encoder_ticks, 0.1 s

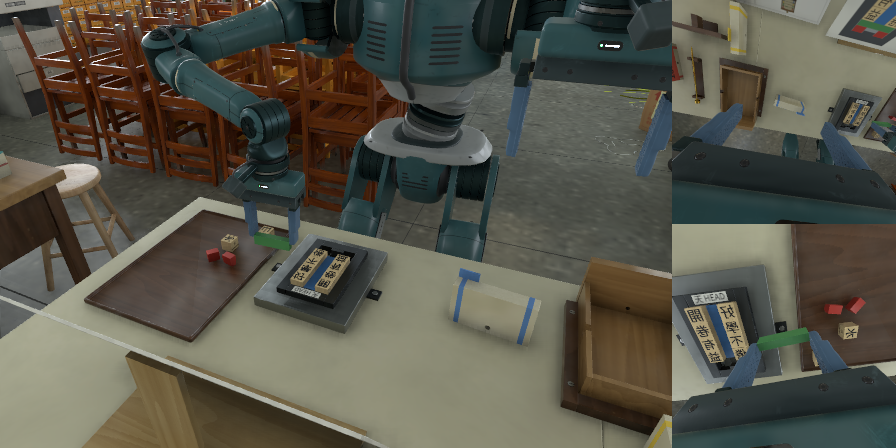R joints 78 41 -96 111 -104 82 -115, 404 -151 85, 0 -4 -100, 12 -99 4, 68. L joints 121 49 -106 89 109 -98 39, 482 282 346, 0 0 -100, 0 -100 0, 110. Torso joints 384. Base. Camera 967 240 538, -76 -36 -54, -42 91 -2
2939,2514,955,3311,862,2985,740,68,3420,2610,847,3065,3293,929,2489,110,384,0,0,2048

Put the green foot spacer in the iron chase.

2925,2441,957,3337,847,3007,876,58,3420,2610,847,3065,3293,930,2489,110,384,0,0,2048
